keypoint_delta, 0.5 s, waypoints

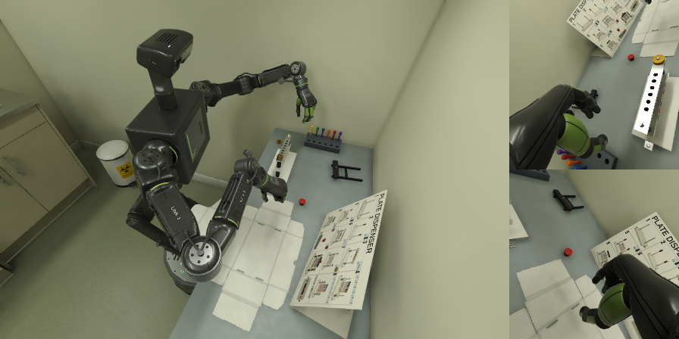R 82 725 550, 0 100 0, 98 0 18, 28, tips 15 17 124, 15 76 125, 6 43 74, -10 40 66, -21 39 59. L 241 657 996, -1 100 0, -49 -1 87, 37, tips 15 -21 124, 24 -73 125, 6 -72 125, -10 -40 66, -21 -39 59. Base. Camera 897, 1 72 70, 100 -1 0

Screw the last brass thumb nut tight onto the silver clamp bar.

R500500500503499502494500500t500499500i500501500m500500500r500500500l500500499 L433648571482501475518500523t499500500i500500500m500500500r500500500l500500500 B500500500
